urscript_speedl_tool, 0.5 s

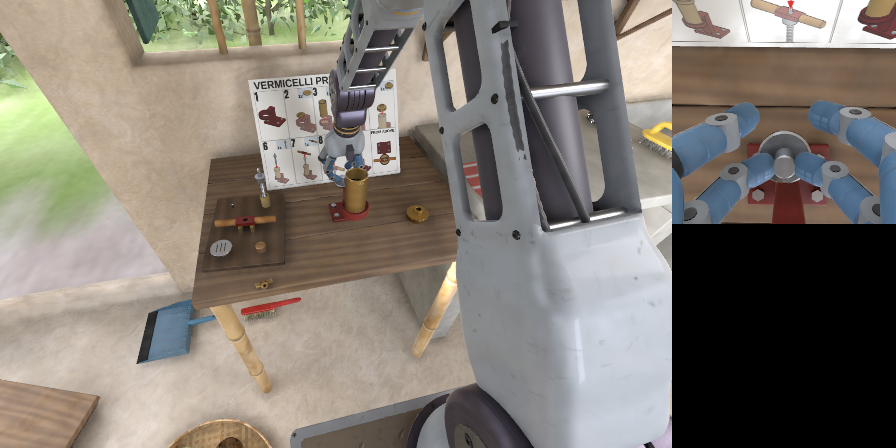R 13 471 652, -7 96 26, 97 0 25, 30, tips 18 -23 147, 18 23 147, -18 13 145, -18 -14 145. Camera 568, 0 72 70, 100 0 0

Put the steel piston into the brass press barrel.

speedl(in_tool([-0.025, 0.000, -0.209, 0.00, 0.00, 0.00]), a=5)
rq_move(195)
set_thumb([0.000, 0.000, 0.000])
set_index([0.000, 0.000, 0.000])
set_middle([0.000, 0.000, 0.000])
set_ring([0.000, 0.000, 0.000])
